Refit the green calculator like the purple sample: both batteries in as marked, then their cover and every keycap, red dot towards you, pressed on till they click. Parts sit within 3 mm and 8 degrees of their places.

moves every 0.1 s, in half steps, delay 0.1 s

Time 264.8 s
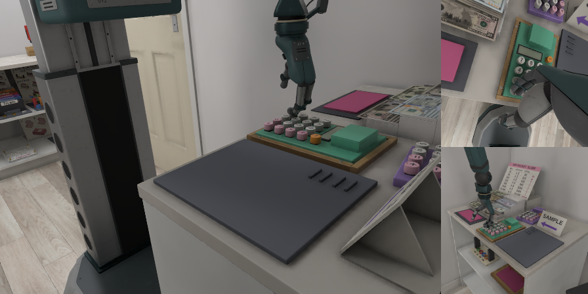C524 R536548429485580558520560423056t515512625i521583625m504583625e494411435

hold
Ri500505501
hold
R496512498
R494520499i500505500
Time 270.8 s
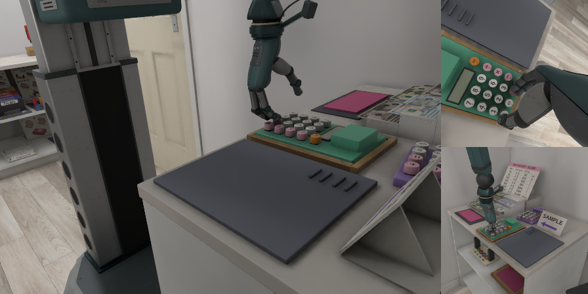C524 R530548417548580536436560452055t515512625i521581626m504582625e490408430

R492502507500392500500i499503500
R492502507500392500500
R491502505500392500500m500501500
R489502504500392500500
R488502501500392500500i500503500
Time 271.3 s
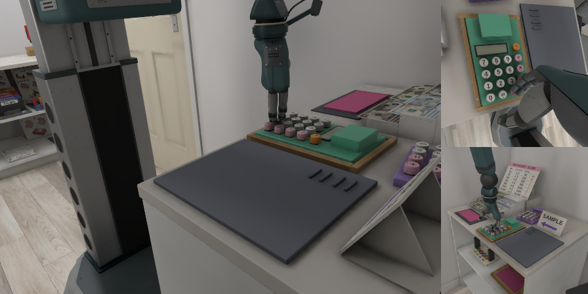C524 R527548419498580560502560420055t515512625i521582625m505582625e490409428

R489502499500394500500
R490502498500392500500
R490502498500394500500
R491502496499406502500i501503500
R493502497501422503500m499500500
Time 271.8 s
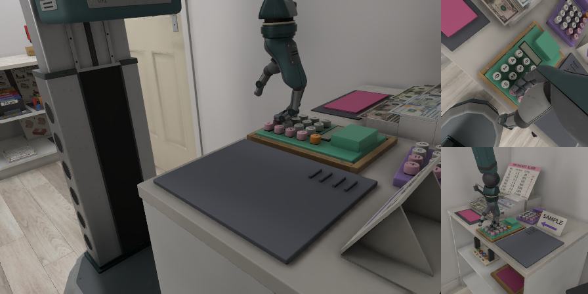C524 R523548418454580538562560449055t515512625i521582625m504583625e491410428

R496502498501452503500
R498504499500480500500
R498504499500496500500
hold
R497502501502502501500
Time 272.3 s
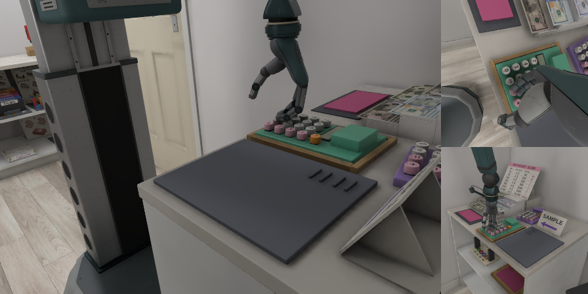C524 R522548416443580519576560475055t515512625i521582625m504582625e491411429

R499502502502516501500i500504500m501500500
R501502503502532501500
R501502503500542500500
R501502503500540500500
R501502503500526500500
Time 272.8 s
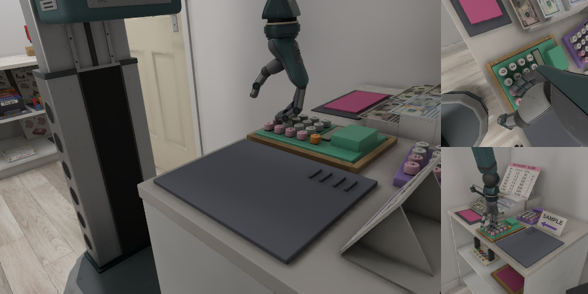C524 R522548417449580531569560458055t515512625i521582625m505582625e491410429

hold
hold
Ri500504500
R498502499m499500500
R498502499501488503500
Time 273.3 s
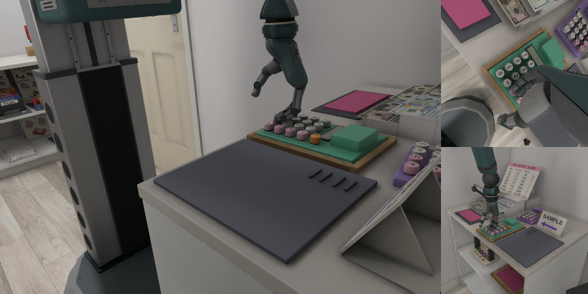C524 R522548418452580535565559453055t515512625i521582625m505582625e491410429

R496504498501476503500
R496512500500480500500
R494518504
R491518505i500505501m501502501
R492512503i501507501
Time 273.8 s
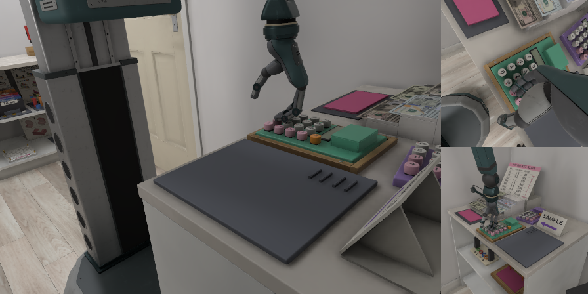C524 R522549417449581528571558461053t515512625i521580625m504579624e491411429

R495496502m501504501
R497480501502504505500m501505501
R498480499503526503500i500507500m500502500
R495490496501554503500i499500500
R493498492502578501500i499496500m499499500
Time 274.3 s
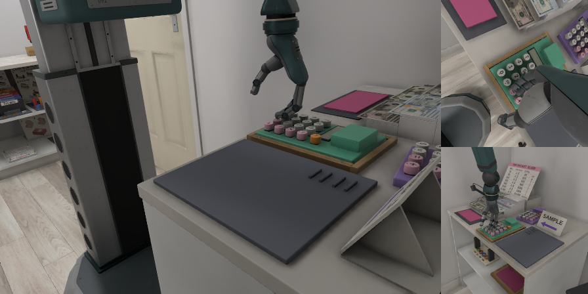C524 R522546417450580533567560456058t515512625i522587626m505584626e490409429

R493500490500594500500i500495500
R494500489500600500500m500499500
R494500489500600500500
R497500488500588500500
R496500489500570500500
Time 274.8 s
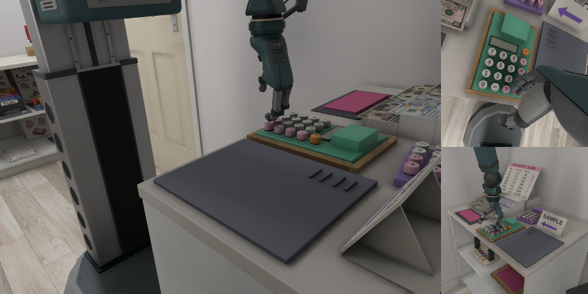C524 R522546416494580560508560421056t515512625i521583626m504583625e487407426

R499504493500542500500
R499510497
R500512500
R499510502
R499506502
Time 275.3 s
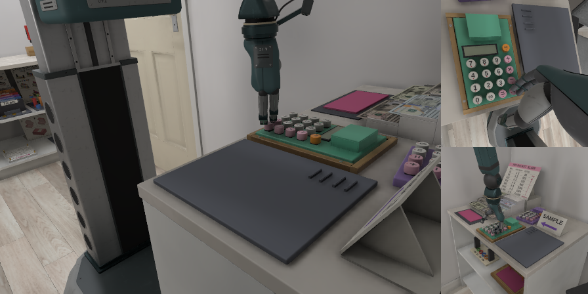C524 R522548414509580559488560421056t515512625i521583626m504583625e487408425

R497504501500496500500
R497502501500476500500
R495502502500452500500
R493502501500430500500
R491502500500416500500i500502500
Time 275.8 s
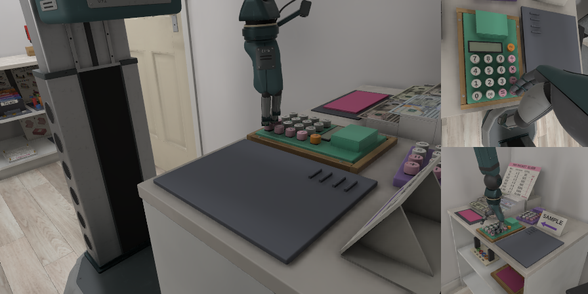C524 R521548415496580560506560420055t515512625i521581626m504582625e487408425

R491502500500410500500
R492502498500410500500
R493502497500408500500i500503500
R493502497499410502500
R493502497501420503500m500501500
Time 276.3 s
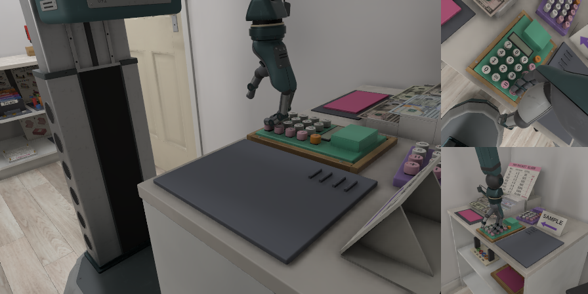C524 R518548413458580542557559444055t515512625i521581625m504582625e488409425

R495502496501436503500
R497502497500462500500
R498502499i500503500
hold
Rm499501500
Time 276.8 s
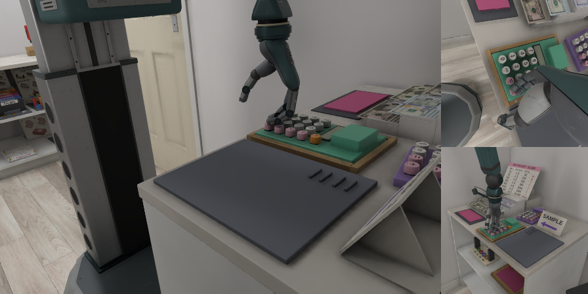C524 R516548412444580519576559475055t515512625i521581625m504582625e489410426

R500502500501502503500i500504500
R499502502502516501500
R501502503500534500500m500501500
R501502503500542500500
R501502503500542500500
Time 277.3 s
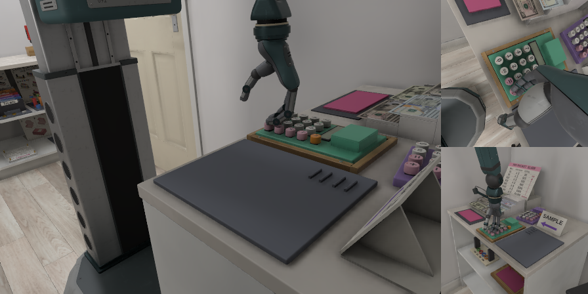C524 R517548413448580529570560461055t515512625i521582625m504582625e488410425

R502502501500528500500
Ri501504500
R500502500
Rm501501500
hold
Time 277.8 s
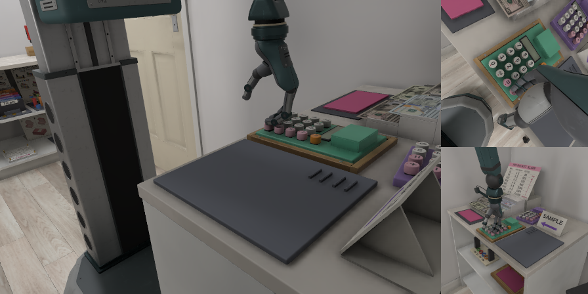C524 R517548413452580535565559453055t515512625i521582625m504582625e488409425

R500502500502496501500
R498502499501478503500i500505500
R496502498500460500500m500501501
R498502499500466500500
R498502499
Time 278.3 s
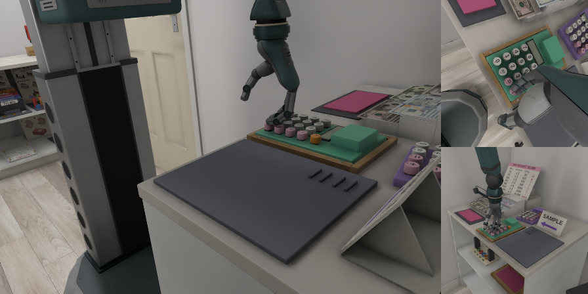C524 R517548412446580525573559466056t515512625i521583625m504583626e489410425

Ri501504500
hold
hold
R497512501m499501500
R497520503
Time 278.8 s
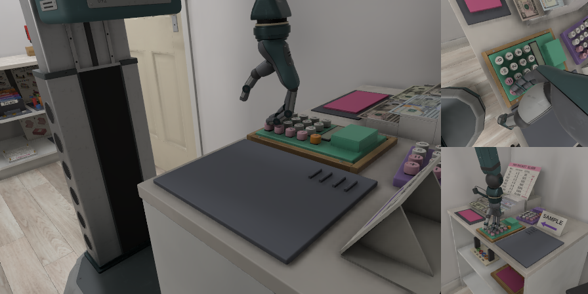C524 R517548412446580524573560467056t515512625i521583625m505582626e489410425

R494518504i501504501m499502500
R494512504i501506501
R495496502i501507501m499505501
R497480501i501508501m499505501
R500472500m500503500
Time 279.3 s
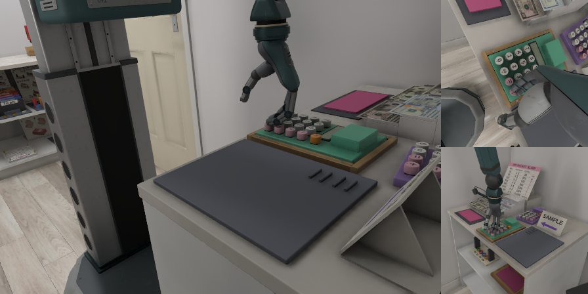C524 R516548412446581524574559467056t515512625i521583626m504583625e489410425

R501472498t500493500i500506500m501506500
R495468491500504500500i500503500
R488458479499508497500t500492500m500505500
R469452453495520491500t500484500i499512500m500514500
R453450430491530487500t500482498i500516498m500517499
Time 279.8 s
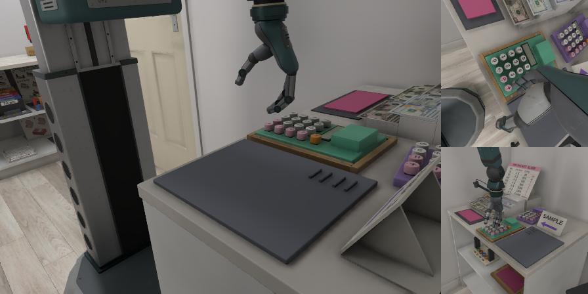C524 R514538408450582527572557461076t515502625i522593626m504592626e481401426

R444450415490536484500t500486498m500514500
R443450412490536484500
R443450412487534485500m500502500
R446452416487532485500i500504499
R455462431490526489500
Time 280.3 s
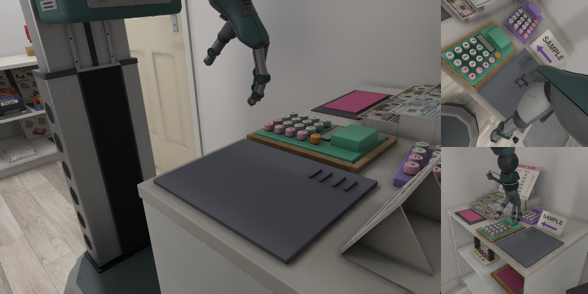C524 R501525386471591530563542434096t515488623i521603625m504606625e464391421

R466474449493518492500
R482486472497510497500
R492496488
R497500497500500500500
hold
